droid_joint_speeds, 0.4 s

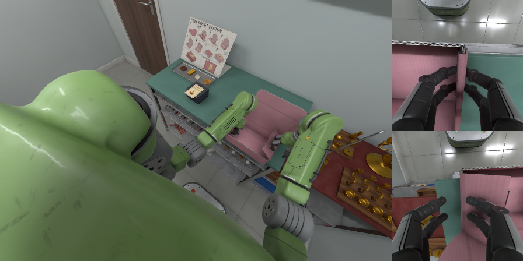R joints -9 -8 73 50 121 145 43, 527 -128 904, 5 -1 -100, 3 100 -1, 37, tips 19 -29 147, 18 24 145, -18 26 146, -18 -29 147. L joints -10 -4 51 64 127 137 49, 524 122 834, 5 0 -100, -1 100 0, 3, tips 19 13 145, 18 -6 145, -18 -7 145, -18 12 146. Torso joints 682. Base. Camera 85 42 1511, 38 31 -87, 64 -77 0

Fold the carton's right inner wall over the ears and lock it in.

[-0.10, 0.07, -0.33, 0.14, 0.17, -0.23, 0.28, 0.62, 0.000, 0.000, 0.000, 0.000, 0.011, 0.001, 0.000, 0.002, 0.000, 0.000, 0.000, 0.000, 0.00, 0.00, 0.00, 0.00, 0.00, 0.00, 0.00, 1.00, 0.000, 0.000, 0.000, 0.000, 0.000, 0.000, 0.000, 0.000, 0.000, 0.000, 0.000, 0.000, 0.000, 0.000, 0.000, 0.000]
